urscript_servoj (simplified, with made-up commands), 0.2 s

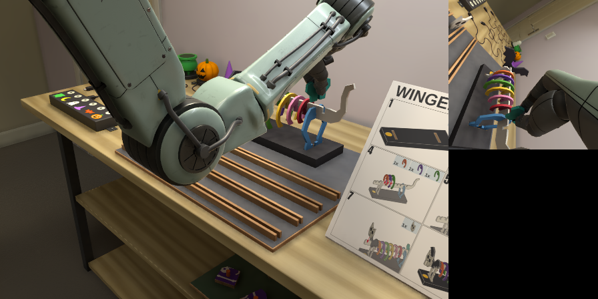R joints -17 19 96 39 -74 -76, 639 311 182, 45 20 -87, 0 97 22, 0, tips 18 46 148, 23 63 151, 8 54 76, -13 51 67. Torso joints 668. Base. Camera 108 -402 464, 36 82 -44, 91 -41 -1
servoj([-0.2954, 0.3335, 1.6800, 0.6844, -1.2982, -1.3208])
rq_move(255)
set_thumb([0.018, 0.046, 0.148])
set_index([0.023, 0.063, 0.151])
set_middle([0.008, 0.054, 0.076])
set_ring([-0.013, 0.051, 0.067])
set_torso([0.668])
set_base([0.000, 0.000, 0.0000])

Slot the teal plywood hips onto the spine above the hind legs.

servoj([-0.2553, 0.4023, 1.5590, 0.7896, -1.3560, -1.4705])
set_thumb([0.026, 0.079, 0.133])
set_index([0.029, 0.029, 0.133])
set_middle([0.008, 0.053, 0.077])
set_ring([-0.013, 0.051, 0.068])
set_base([0.000, 0.000, -0.0006])
